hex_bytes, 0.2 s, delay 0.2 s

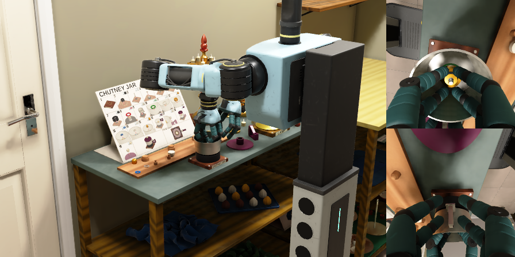R 104 801 2007, -30 90 -32, 72 0 -69, 22, tips 18 -19 131, 19 19 131, -19 19 131, -19 -19 131. L 49 809 1943, -1 100 0, -84 -1 54, 5, tips 19 11 131, 19 -10 131, -19 -10 131, -19 10 131. Base. Camera 887, 0 36 93, 100 1 0

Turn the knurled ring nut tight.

800800800800800800E828008218008007DA8008007E57FF80081B7FF800800800800800800F38800800800800800800800800800800800800800800800
